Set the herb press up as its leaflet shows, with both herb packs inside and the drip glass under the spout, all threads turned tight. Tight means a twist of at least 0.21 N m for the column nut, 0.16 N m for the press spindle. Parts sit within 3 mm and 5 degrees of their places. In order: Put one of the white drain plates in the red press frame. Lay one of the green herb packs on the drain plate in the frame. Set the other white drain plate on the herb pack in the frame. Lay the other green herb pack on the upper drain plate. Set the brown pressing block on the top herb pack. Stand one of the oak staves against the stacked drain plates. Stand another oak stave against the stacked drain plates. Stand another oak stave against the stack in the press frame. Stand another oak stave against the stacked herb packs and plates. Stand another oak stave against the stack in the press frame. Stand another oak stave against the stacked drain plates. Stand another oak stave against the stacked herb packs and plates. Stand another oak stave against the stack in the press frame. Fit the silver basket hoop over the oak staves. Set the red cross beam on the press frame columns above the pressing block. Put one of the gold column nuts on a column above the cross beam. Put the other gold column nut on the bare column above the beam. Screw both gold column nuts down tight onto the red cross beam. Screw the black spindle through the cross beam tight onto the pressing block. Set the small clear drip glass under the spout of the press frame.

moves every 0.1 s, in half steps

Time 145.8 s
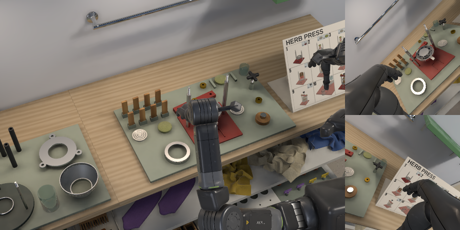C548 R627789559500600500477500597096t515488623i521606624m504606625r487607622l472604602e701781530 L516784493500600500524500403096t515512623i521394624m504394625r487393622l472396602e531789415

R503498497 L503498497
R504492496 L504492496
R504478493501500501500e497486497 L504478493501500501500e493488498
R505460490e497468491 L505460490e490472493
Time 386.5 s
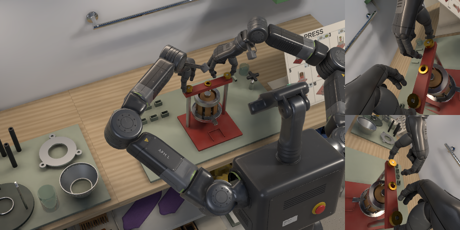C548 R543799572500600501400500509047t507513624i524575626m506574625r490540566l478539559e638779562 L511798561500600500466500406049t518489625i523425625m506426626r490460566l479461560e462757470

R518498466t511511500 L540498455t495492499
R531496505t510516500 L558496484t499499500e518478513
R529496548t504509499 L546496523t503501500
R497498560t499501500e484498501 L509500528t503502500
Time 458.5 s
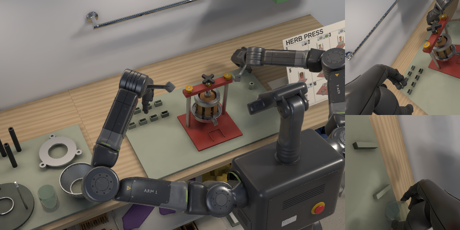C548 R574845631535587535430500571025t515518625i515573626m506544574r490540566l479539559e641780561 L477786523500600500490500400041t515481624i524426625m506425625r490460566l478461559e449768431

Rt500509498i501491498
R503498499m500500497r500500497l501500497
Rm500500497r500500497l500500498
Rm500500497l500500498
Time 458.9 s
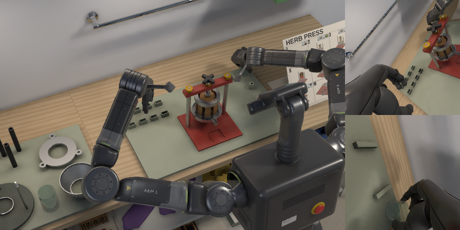C548 R574845631535587535430500571024t515519624i516572625m506544570r490540562l479539555e641780561 L477786523500600500490500400041t515481624i524426625m506425625r490460566l478461559e449768431

Rt501508499m500500497r500500497l500501498
hold
Rm500500497r500501498l500501498
R501494498
R501486498
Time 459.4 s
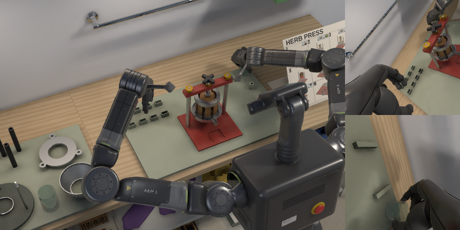C548 R574845631536587535430500571024t515518624i515572625m506544565r490541559l479540552e641780561 L477786523500600500490500400041t515481624i524426625m506425625r490460566l478461559e449768431

R502476496m500501499r500501499l500501500
R503464493502496501500
R502454472502488501500
R501444441500480500500
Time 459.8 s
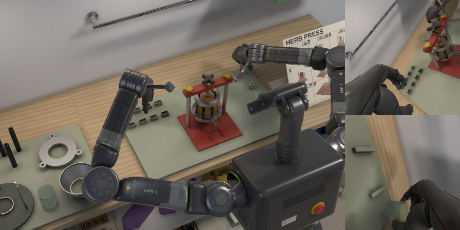C548 R574838628534587537426499568025t515518624i515572625m506545565r490541558l478541552e644778561 L477786523500600500490500400041t515481624i524426625m506425625r490460566l478461559e449768431

R500450403500474500500e560464479
R501462377500466500500
R500482359500460500500
R500494355500456500500
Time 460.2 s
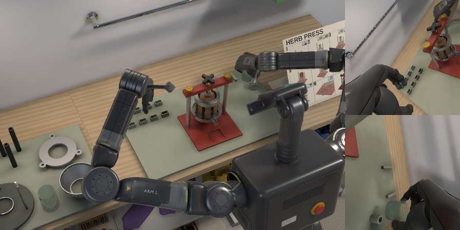C548 R573832605524586545413499549025t515518624i515572625m506545565r490541558l478541552e657773556 L477786523500600500490500400041t515481624i524426625m506425625r490460566l478461559e449769431

R499504352498454499500e559502476
R499508352498452499500e552504478
R495510353498450499500e541506482
R488514354500450500500e528506486
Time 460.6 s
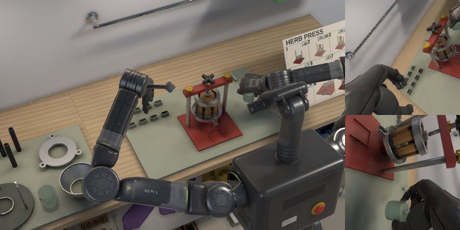C548 R572834577509586550402499518025t515518624i515572625m506545565r490541558l478541552e667774551 L477786523500600500490500400041t515481624i524426625m506425625r490460566l478461559e449768431

R477512358500450500500e508502497
R467512360500450500500e485498509
R450510368498452499500e455494521
R432510379498456499500e423494535
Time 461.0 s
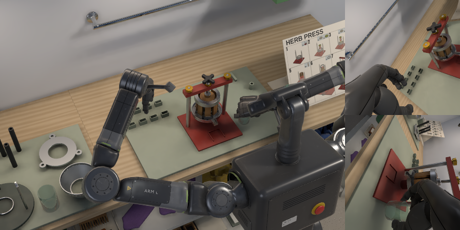C548 R563836551492586551401499486025t515518624i515572625m506545565r490541558l478541552e665774553 L477786523500600500490500400041t515481624i524426625m506425625r490460566l478461559e449768432

R416510391497460501500e396494540
R408516403499464502500e375502538
R419518421499472502500e388506528
R445524446499480502500
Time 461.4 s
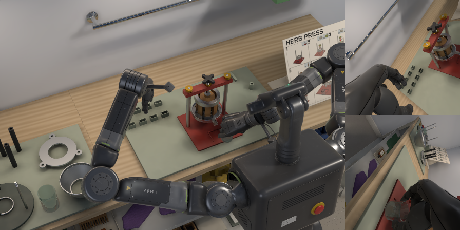C548 R546839534481586548406499465025t515518624i515572625m506545565r490541558l478541552e643773560 L476786523500600500490500400041t515481624i524426625m506425625r490460566l478461559e449768431

R471520472499490502500
R492516490
hold
hold
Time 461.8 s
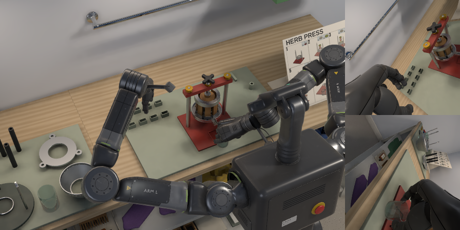C548 R544842531480586547407499462025t515518624i515572625m506545565r490541558l478541552e637776561 L477786523500600500490500400041t515481624i524426625m506425625r490460566l478461559e449768431

R503498499
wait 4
R504498500
hold
hold
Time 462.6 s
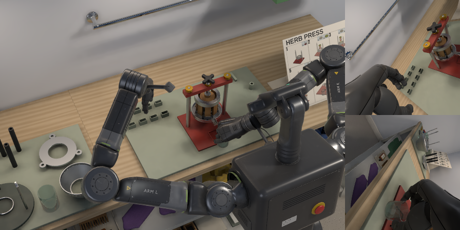C548 R544842531480586547407499462025t515518624i515572625m506545565r490541558l478541552e638777561 L477786523500600500490500400041t515481624i524426625m506425625r490460566l478461559e449768431

hold
R502498501t502508499i500492499r500501499
R503498503500498500500
R499500513
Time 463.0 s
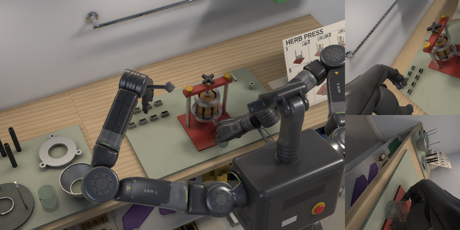C548 R544842532479586547408499461025t517518624i515572625m506545565r490542557l478541552e638776561 L477786523500600500490500400041t515481624i524426625m506425625r490460566l478461559e449768431

R493502521
R489502530
R486500535
R486498535
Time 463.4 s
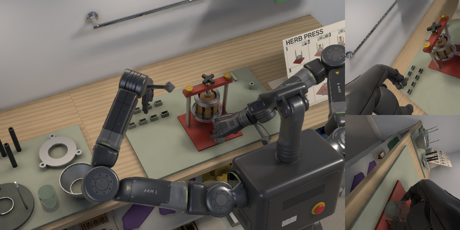C548 R541843538479586547408499461025t517518624i515572625m506545565r490542557l478541552e639776561 L477786523500600500490500400041t515481624i524426625m506425625r490460566l478461559e449768431

R486498531t499509499
R489498524
R494498517
hold
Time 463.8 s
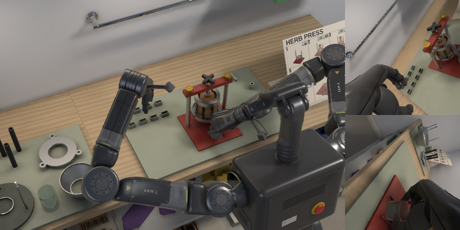C548 R539843542479586547408499461025t515519624i515572625m506545565r490542557l478541552e639775561 L477786523500600500490500400041t515481624i524426625m506425625r490460566l478461559e449768431

R501500503
hold
hold
R503500499
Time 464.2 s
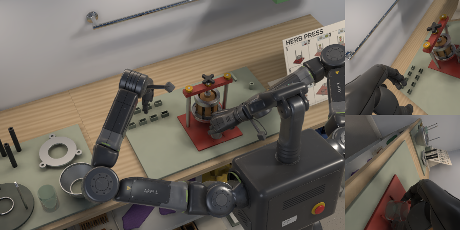C548 R539843543479586547408499461025t515519624i515572625m506545565r490542557l478541552e639775561 L477786523500600500490500400041t515481624i524426625m506425625r490460566l478461559e449768431

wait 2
Rt500507499i501493499
Rt500505499i501495499m500499501r500500501
Rt500502500i500497500
Rt500501500i500499500m500501500r500500499
Rt500499500i500501500m500501499r500500499
Rt500499500i500501500
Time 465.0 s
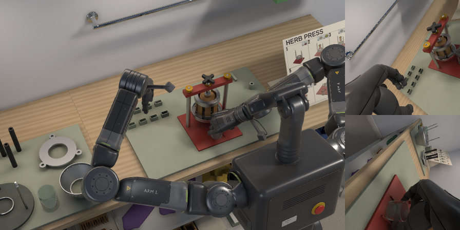C548 R539844543479586547408499461027t515517624i514574626m506545565r490542557l478541553e639776561 L477786523500600500490500400041t515481624i524426625m506425625r490460566l478461559e449768431

Rt500498500i500502500
Rt500497500i500503500
Rt500492500i500509500m500499504r500499502l500499502
Rt500494500m500499506r500499504l500499504
Rm500499507
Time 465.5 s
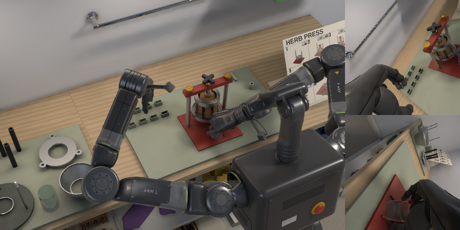C548 R539844543479586547408499461035t515512624i514580626m506544567r490542558l478541554e639776561 L477786523500600500490500400041t515481624i524426625m506425625r490460566l478461559e449768431

Rm500500505l500500503
Rm500500504r500500502
Rl500500502
Rr500500502
Ri501500500r500500502
hold
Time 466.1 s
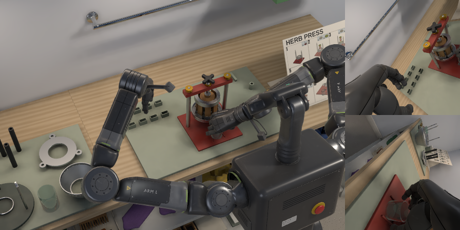C548 R539844543479586547408499461038t515510624i515583626m506544574r490541564l478540558e639776561 L477786523500600500490500400041t515481624i524426625m506425625r490460566l478461559e449768431

Rr500500502l501499501
Rr500499502
R503496499
R503490497
R506484492
R508474486
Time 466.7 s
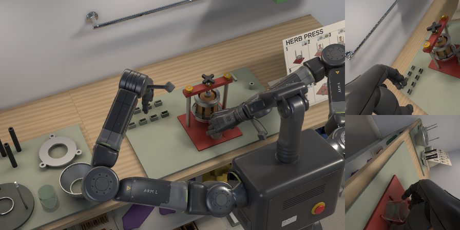C548 R539842542479586547408499461038t515510624i515583626m506544574r490540566l479539559e639775561 L477786523500600500490500400041t515481624i524426625m506425625r490460566l478461559e449768431

R512466479e503470493
R520460485498504499500
R536460499492510499500
R557454515479522497500
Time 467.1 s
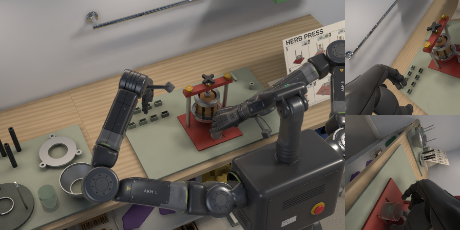C548 R543836540481587546407499464038t515510624i515583626m506544574r490540566l479539559e642769559 L477786523500600500490500400041t515481624i524426625m506425625r490460566l478461559e449768431

R581444526467534496500
R593436532459544494500
R595434532454548494500
R593436532454546494500e601494447
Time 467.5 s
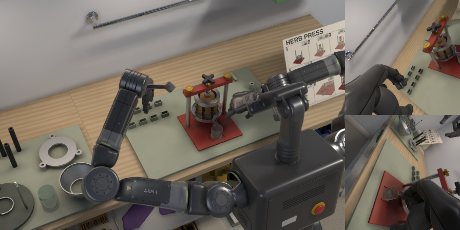C548 R557826544491595529401495486038t515510624i515583626m506544574r490540566l479539559e663764551 L477786523500600500490500400041t515481624i524426625m506425625r490460566l478461559e449768431

R592438531457544494500
R581444526465536495500
R562458519476524496500
R539474511486514496500
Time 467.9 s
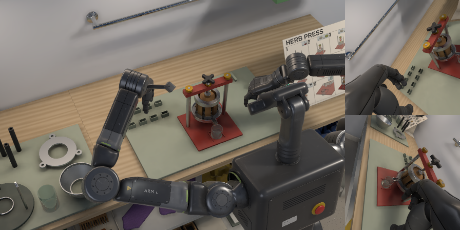C548 R575814549498600503401498515038t515510624i515583626m506544574r490540566l479539559e678767542 L477786523500600500490500400041t515481624i524426625m506425625r490460566l478461559e449768431

R519488506
hold
hold
hold
